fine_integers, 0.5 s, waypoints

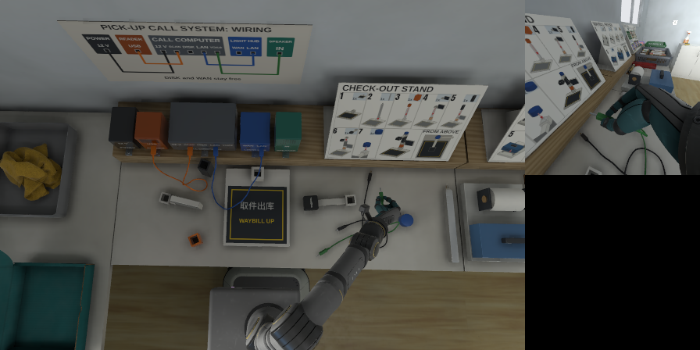R 453 -341 198, 70 4 -71, 6 -100 0, 0, tips 13 30 104, 13 48 105, 5 38 53. Base. Camera 272 22 1314, 22 0 -98, 1 -100 0
45338,-34136,19830,-28841,-886,-11775,27,1310,3029,10412,1336,4833,10497,529,3799,5342,0,0,0

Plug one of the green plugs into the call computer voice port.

46347,-36802,33218,-29128,2679,-13455,0,1405,3766,10194,1436,4181,10296,523,3785,5287,0,-4,1
